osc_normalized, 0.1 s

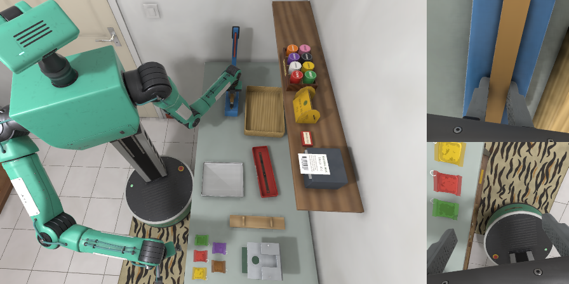R 570 75 196, 0 0 -100, 0 -100 0, 110. L -189 693 75, 0 1 -100, 43 90 1, 22. Base. Camera 678 285 1229, -45 13 -88, 35 94 -4

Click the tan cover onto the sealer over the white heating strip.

[0.000, 0.000, 0.000, 0.000, 0.000, 0.000, -1.00, 0.000, -0.001, -0.002, 0.000, 0.000, 0.000, 0.98, 0.000, 0.000, 0.000]
